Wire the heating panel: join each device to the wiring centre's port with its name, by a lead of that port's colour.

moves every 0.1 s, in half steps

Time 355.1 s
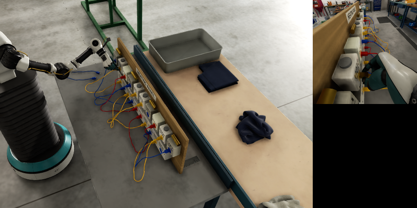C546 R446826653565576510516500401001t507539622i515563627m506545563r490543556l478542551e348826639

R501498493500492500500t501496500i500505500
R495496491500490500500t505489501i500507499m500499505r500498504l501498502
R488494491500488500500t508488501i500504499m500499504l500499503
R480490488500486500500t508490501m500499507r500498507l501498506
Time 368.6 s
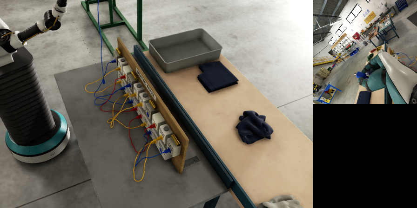C546 R435678638592518535536500407004t516533624i516559626m507546562r490543556l478542551e346740662

hold
hold
hold
hold
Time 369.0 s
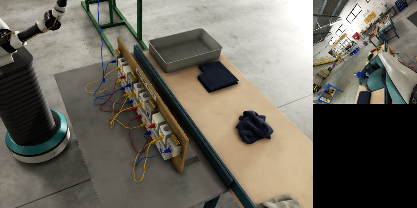C546 R435678638592518535536500407004t516533624i516559626m507546562r490543556l478542551e346740662

hold
B500499500
B499497500
B498494500
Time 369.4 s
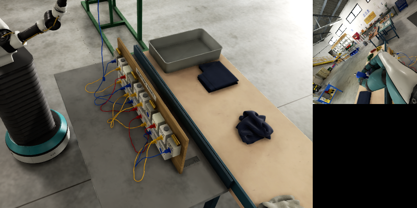C546 R435678638592518535536500407004t516533624i516558626m507546562r490543556l478542551e347740661

R496496497 B497491500
B497488500
B496486500
B495484500
